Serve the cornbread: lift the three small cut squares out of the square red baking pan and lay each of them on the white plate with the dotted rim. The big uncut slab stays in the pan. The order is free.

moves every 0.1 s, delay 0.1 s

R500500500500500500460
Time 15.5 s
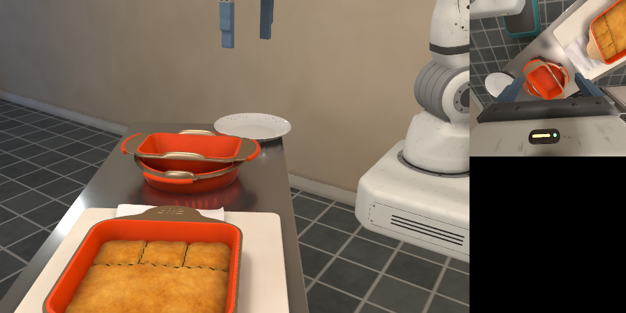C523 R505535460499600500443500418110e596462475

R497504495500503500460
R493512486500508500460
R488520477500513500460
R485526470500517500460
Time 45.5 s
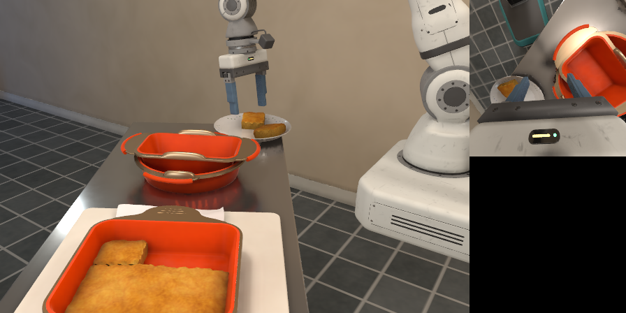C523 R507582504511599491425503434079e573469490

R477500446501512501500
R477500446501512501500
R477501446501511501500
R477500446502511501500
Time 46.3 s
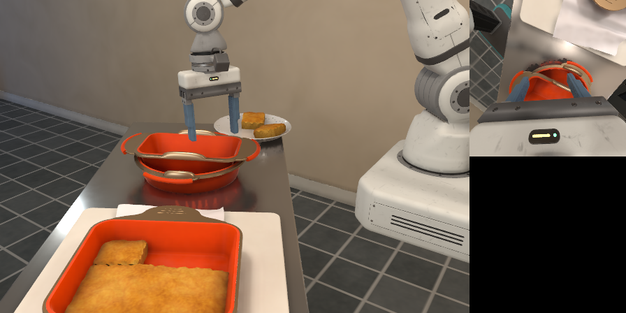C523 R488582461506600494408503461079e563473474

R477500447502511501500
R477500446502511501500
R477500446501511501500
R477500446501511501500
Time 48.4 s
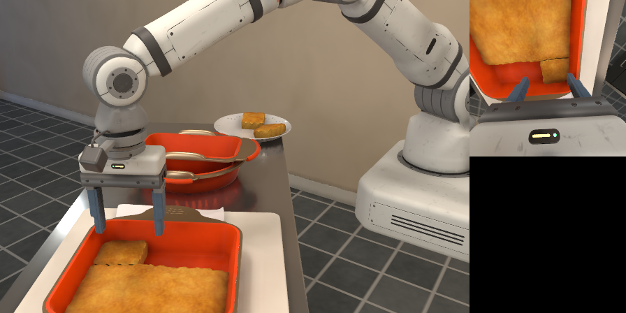C523 R461596397500600500400500506079e538504438

R499520501
R500517501
R501513500
R506508500
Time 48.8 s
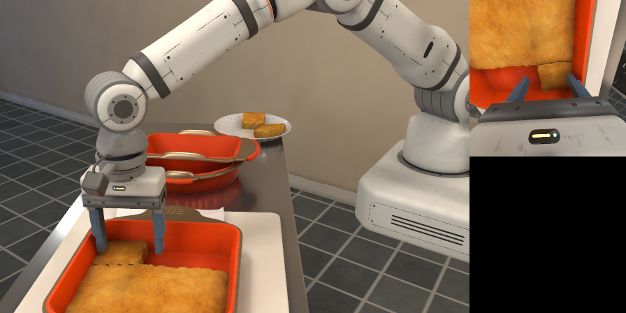C523 R460604397500600500400500506079e535508437

R512503499
R516503499
R517503499
R513501500
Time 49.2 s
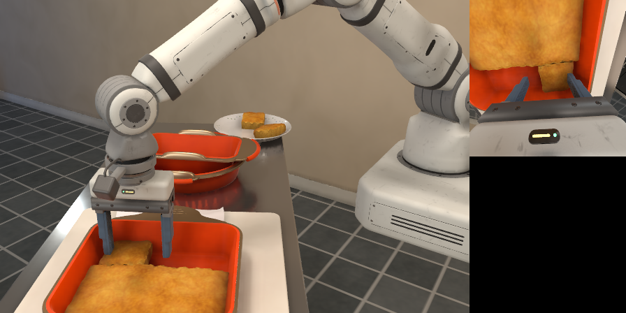C523 R463605397498600500400498506080e537505437

R509499500
R502495499
R497491500
R488492500
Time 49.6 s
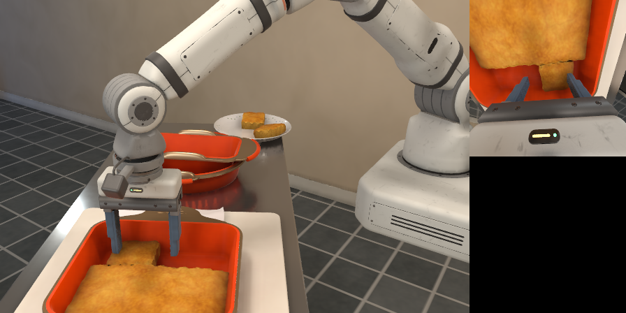C523 R466603397499600500400499506079e539503437

R483498501
R486502501
hold
hold
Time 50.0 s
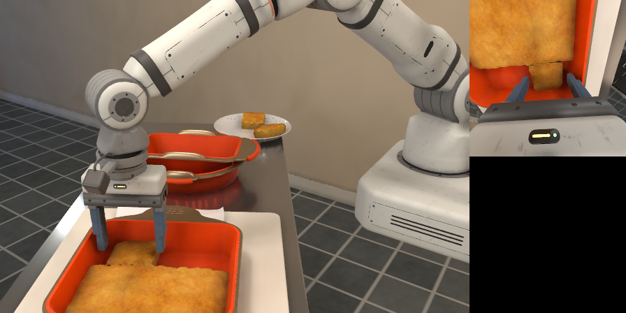C523 R460603397500600500400500506079e536507438

hold
hold
R500506500
R502512500
R502516500
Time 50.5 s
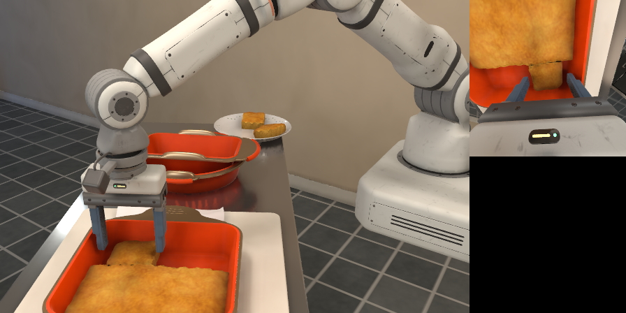C523 R461603397500600500400500506079e536507438

R501513500
R501508500
R501503500
hold
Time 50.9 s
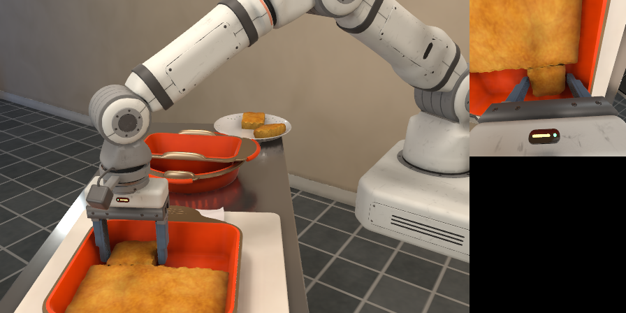C523 R461608397500600500400500506079e535509437

R500499500500500500497
hold
R500500500
R500500500500500500497
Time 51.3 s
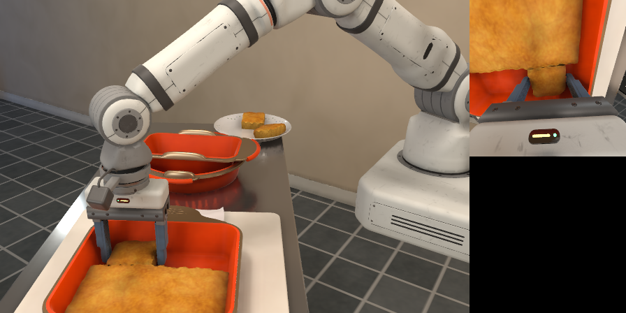C523 R461608397500600500400500506076e535509437

hold
R500500500500500500497
hold
R501500500500500500497
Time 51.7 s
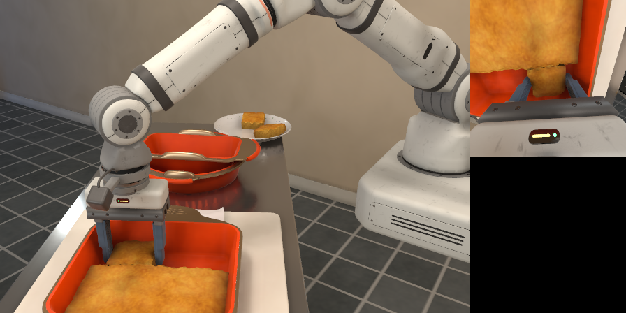C523 R461608397500600500400500506070e535509437

hold
R500500500500500500497
hold
R500500500500500500497
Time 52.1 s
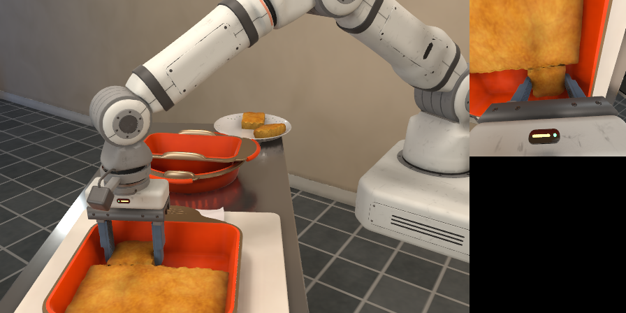C523 R461608397500600500400500506065e535509437

hold
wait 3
R500494500
R501487500
R501476500
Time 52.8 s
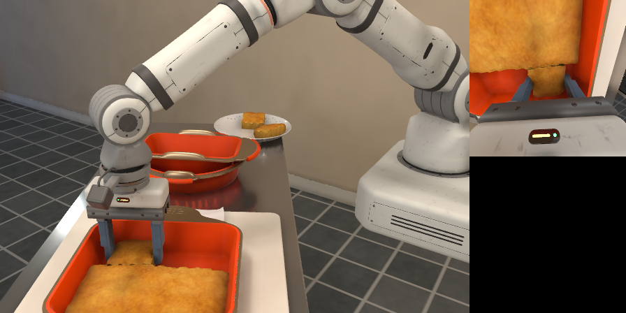C523 R461607397500600500400500506064e535509437

R502468500
R500458500
R501453502
R503452514
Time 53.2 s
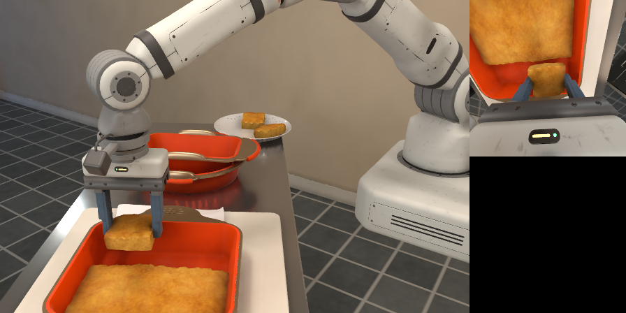C523 R462593397500600500400500506064e538504438

R508458528500501500500
R510472539499507500500
R511486544498512501500
R512496550498515501500
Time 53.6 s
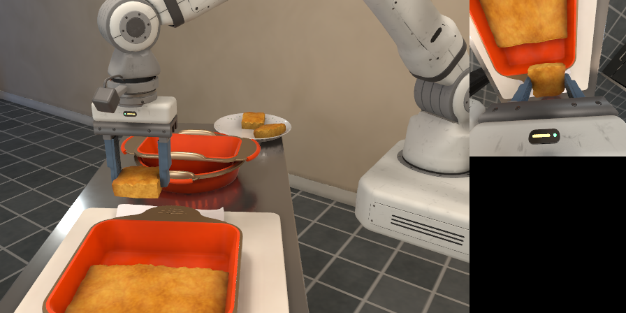C523 R465579408499600499401499512064e544493445

R514498554499514501500
R515499556499513501500
R514500556499512501500
R514500557498512501500
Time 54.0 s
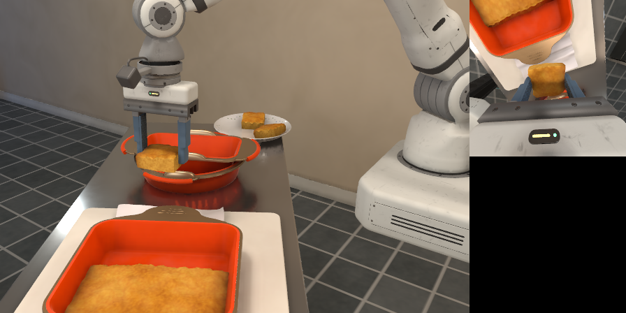C523 R470579430497600497405498531064e551483457

R514499557498512501500
R514499557499512501500
R514499556499512501500
R514500556499512501500
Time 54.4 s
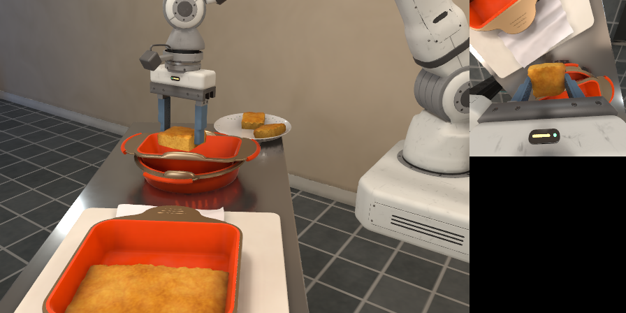C523 R476579453494600495411497546064e558476468

R514500557499512501500
R514500557499512501500
R513499556498512501500
R514499556498512501500
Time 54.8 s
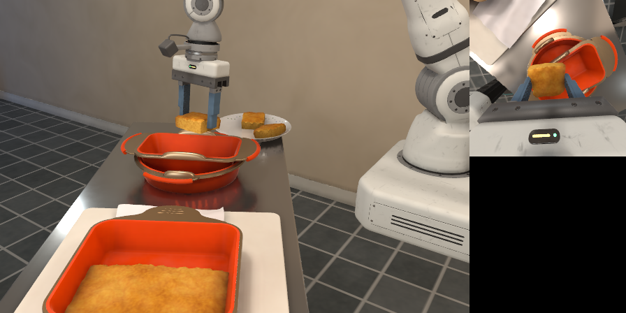C523 R481579476492599494420497560064e564472477

R514499556499512501500
R514500556499513501500
R513500556499513502500
R514500557499512502500
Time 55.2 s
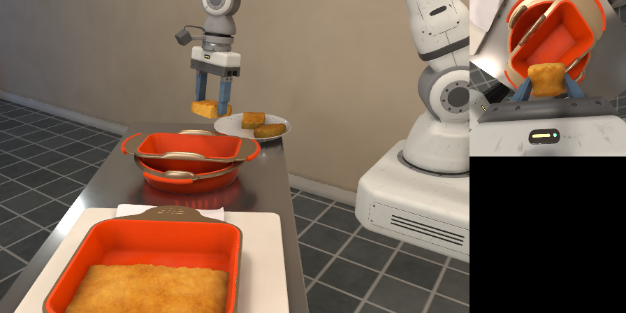C523 R487578498489599492432498574064e569470485

R514499557499512501500
R514499557499512501500
R513500556499512501500
R513502553498514501500
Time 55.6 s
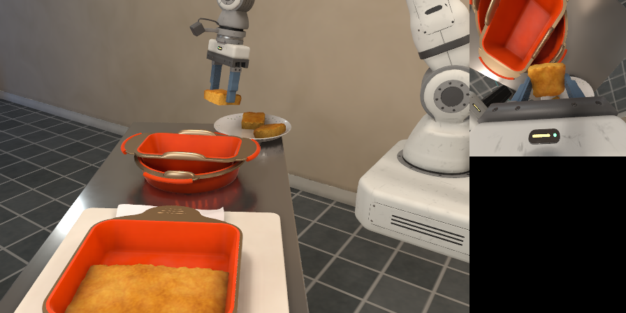C523 R493578521485599492445498584064e572470493

R512505550498515501500
R510514546499512501500
R509525540500507501500
R507536528500503500500
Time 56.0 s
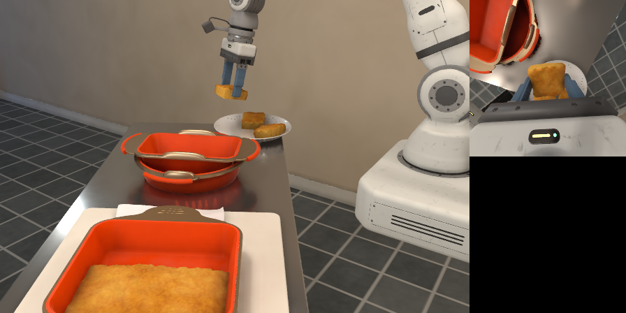C523 R497582541483598493461500592064e572472502

R505541516
R502537506
R501529501
R500515500
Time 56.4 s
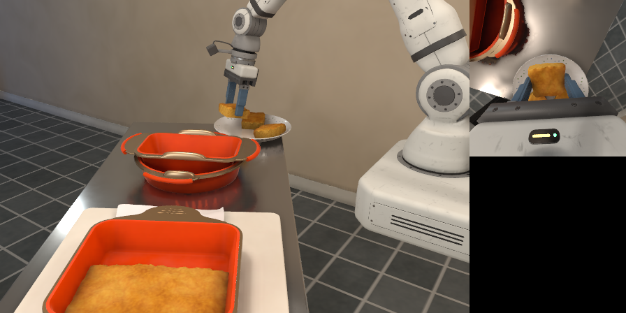C523 R499597547483598493463500593064e566477510

hold
R500500500
hold
hold
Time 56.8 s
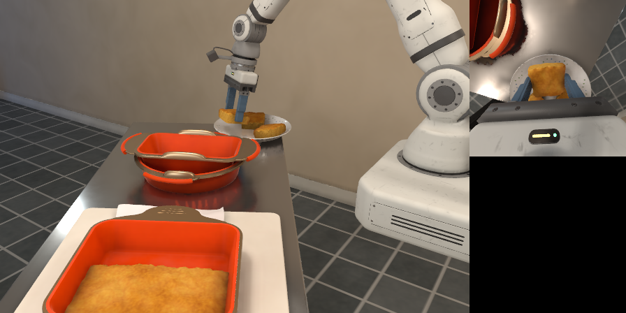C523 R499600547483598493462500593064e564479511

R500507500
R500514499
R500520499
R500519500
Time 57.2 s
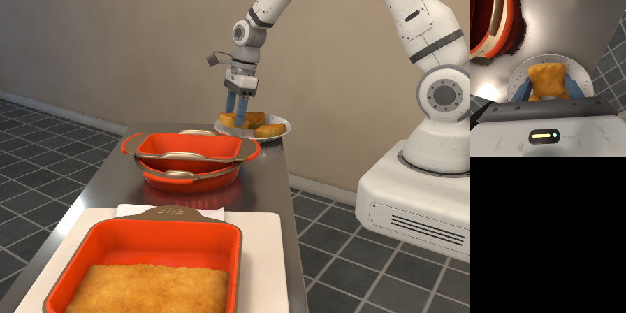C523 R499603547483598493462500593064e562480512

R501515500
R501510500500500500512
R500504500
hold
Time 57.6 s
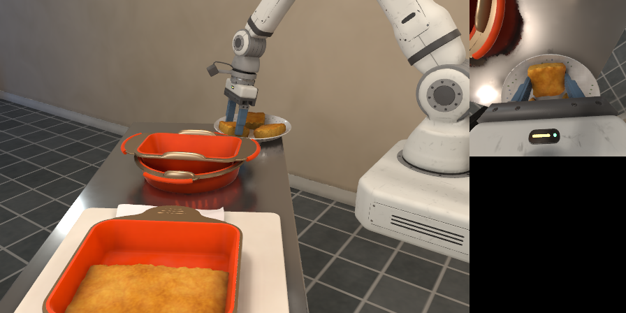C523 R499609547483598493462500593065e560483514

hold
hold
hold
R501488500
R503476500500500500535
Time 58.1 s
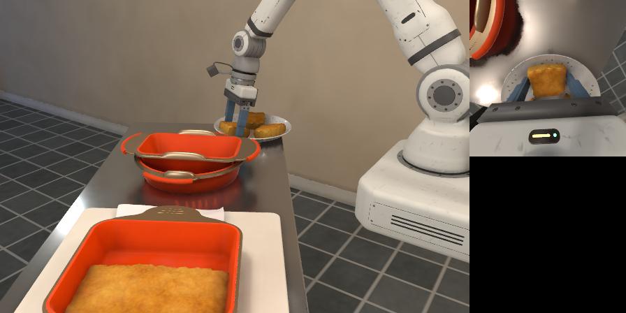C523 R499609547483598493462500593076e559483515

R507462498501500499500
R511456495502500497500
R515451492503500493500
R518451490504500489500
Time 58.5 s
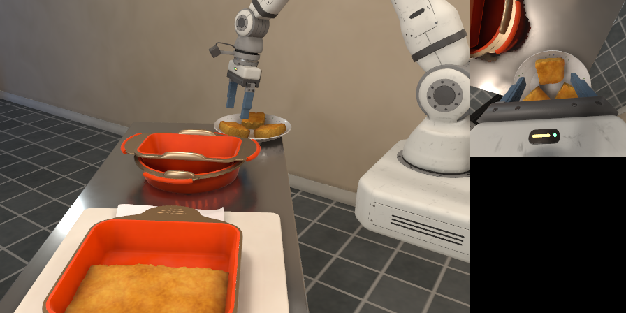C523 R502594546485599495463500593098e566477509

R517456491504500488500
R514465492504500490500
R508480496
R503492498
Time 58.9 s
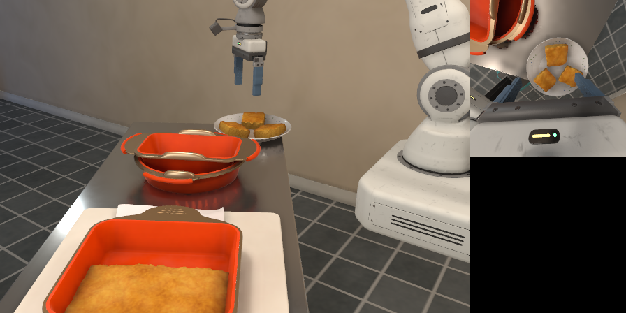C523 R508579543498600499463500593110e575470501

hold
hold
R500500500
hold
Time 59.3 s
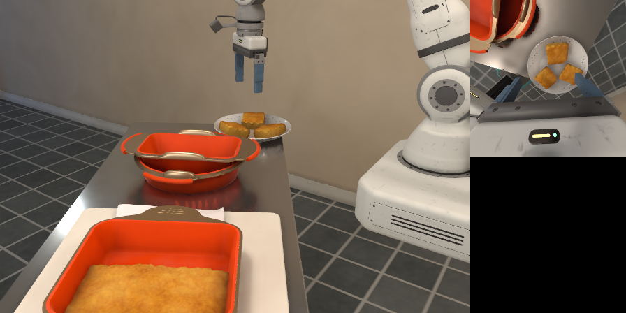C523 R509577542500600500463500593110e575470500

hold
hold
hold
hold
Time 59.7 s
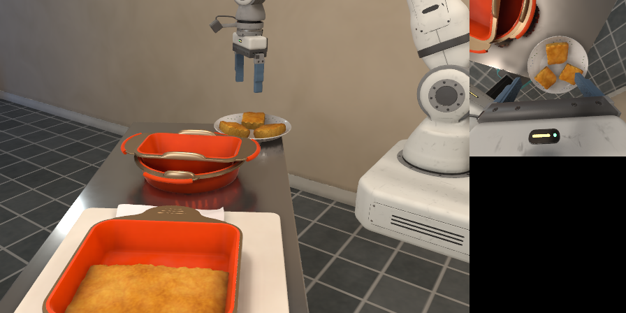C523 R509577542500600500463500593110e575470500

hold
hold
hold
hold
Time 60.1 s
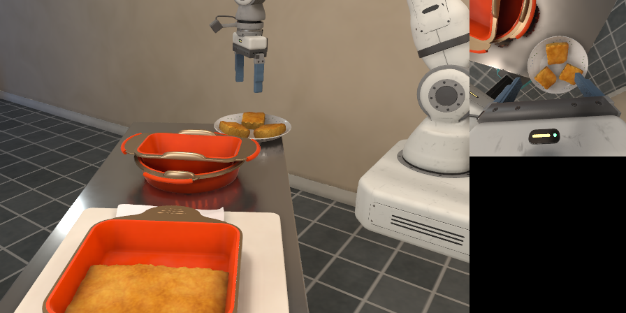C523 R509577542500600500463500593110e575470500

done
